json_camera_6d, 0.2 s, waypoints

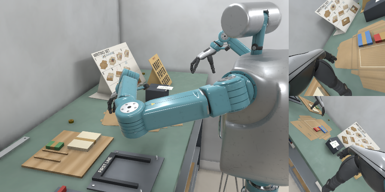R 333 -140 1574, 1 94 35, -100 -1 4, 96, tips 15 -12 123, 21 106 124, 4 106 125. L -111 83 1243, 1 94 35, 62 27 -74, 96, tips 15 11 123, 21 -105 124, 4 -105 125. Base. Camera 583, -1 -94 -35
{"right": {"position": [0.333, -0.140, 1.574], "rotation": [-0.038, 0.350, -0.936, -0.999, -0.006, 0.038], "gripper": 0.096, "thumb": [0.015, -0.012, 0.123], "index": [0.021, 0.106, 0.124], "middle": [0.004, 0.106, 0.125]}, "left": {"position": [-0.111, 0.083, 1.243], "rotation": [0.788, -0.225, 0.573, 0.616, 0.273, -0.739], "gripper": 0.096, "thumb": [0.015, 0.011, 0.123], "index": [0.021, -0.105, 0.124], "middle": [0.004, -0.105, 0.125]}, "base": [0.000, 0.000, 0.000]}

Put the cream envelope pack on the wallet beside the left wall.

{"right": {"position": [0.333, -0.140, 1.574], "rotation": [-0.038, 0.351, -0.936, -0.999, -0.006, 0.039], "gripper": 0.096, "thumb": [0.015, -0.012, 0.123], "index": [0.021, 0.106, 0.124], "middle": [0.004, 0.106, 0.125]}, "left": {"position": [-0.147, 0.096, 1.209], "rotation": [0.675, -0.260, 0.690, 0.737, 0.229, -0.635], "gripper": 0.096, "thumb": [0.015, 0.011, 0.123], "index": [0.021, -0.105, 0.124], "middle": [0.004, -0.105, 0.125]}, "base": [0.000, 0.000, 0.000]}
